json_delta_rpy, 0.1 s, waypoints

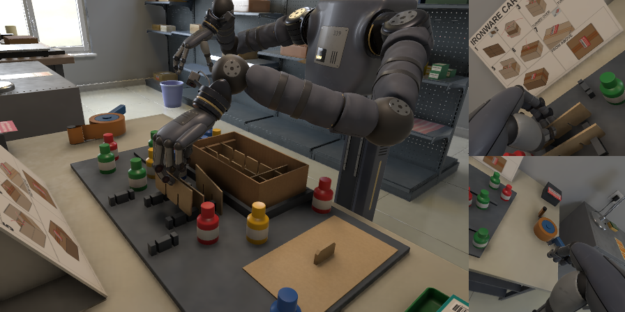R 473 -246 191, 0 0 -100, 100 0 0, 96, tips 15 -12 123, 21 106 124, 4 106 125, -13 107 122, -28 104 102. L 695 289 89, 10 2 -99, -96 -24 -11, 0, tips 15 -39 124, 24 -55 125, 6 -54 125, -10 -41 63, -21 -40 57. Base. Camera 824 847 386, -38 -83 -41, -91 41 3

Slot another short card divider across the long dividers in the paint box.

{"right": {"position": {"x": -0.9, "y": -0.2, "z": -0.2}}, "left": {"position": {"x": -8.7, "y": -0.7, "z": 46.4}, "rotation": {"roll": 0.0, "pitch": -0.1, "yaw": 0.2}, "thumb": {"thumb_x": 0.0, "thumb_y": -3.5, "thumb_z": -1.1}, "index": {"index_x": -0.2, "index_y": 0.7, "index_z": -0.3}, "middle": {"middle_x": -0.2, "middle_y": 2.3, "middle_z": -1.0}, "ring": {"ring_x": -0.1, "ring_y": 0.5, "ring_z": 0.5}, "little": {"little_x": 0.4, "little_y": 0.1, "little_z": 0.7}}, "base": {"forward": -0.1, "left": 0.0, "turn_left": 0.0}}
